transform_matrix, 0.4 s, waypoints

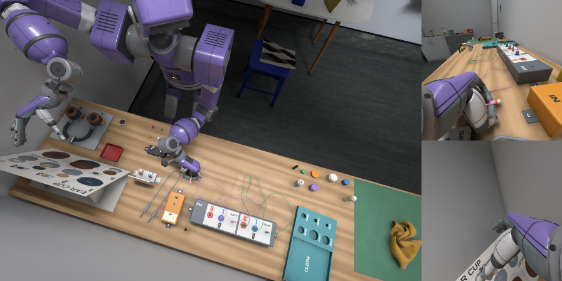R 529 -230 388, 73 27 -63, 44 -89 12, 96, tips 15 -12 123, 21 106 124, 4 106 125, -13 107 122. L 447 204 2, 47 10 -88, 16 -99 -3, 1, tips 18 -34 106, 18 -57 108, 7 -44 65, -10 -41 58. Base. Camera 615 303 961, -38 -6 -92, -27 96 5
right matrix: 0.525 0.440 0.728 0.529 0.365 -0.890 0.275 -0.230 0.769 0.121 -0.628 0.388; gripper: 0.096; thumb: 0.015 -0.012 0.123; index: 0.021 0.106 0.124; middle: 0.004 0.106 0.125; ring: -0.013 0.107 0.122
left matrix: 0.869 0.163 0.468 0.447 0.132 -0.986 0.100 0.204 0.478 -0.025 -0.878 0.002; gripper: 0.001; thumb: 0.018 -0.034 0.106; index: 0.018 -0.057 0.108; middle: 0.007 -0.044 0.065; ring: -0.010 -0.041 0.058
base: 0.000 0.000 0.000

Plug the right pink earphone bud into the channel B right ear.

right matrix: 0.526 0.440 0.728 0.529 0.365 -0.890 0.275 -0.230 0.769 0.121 -0.628 0.387
left matrix: 0.918 -0.045 0.393 0.445 -0.127 -0.975 0.184 0.227 0.375 -0.219 -0.901 0.028; gripper: 0.000; thumb: 0.018 -0.037 0.104; index: 0.019 -0.054 0.106; middle: 0.007 -0.045 0.065; ring: -0.010 -0.042 0.057
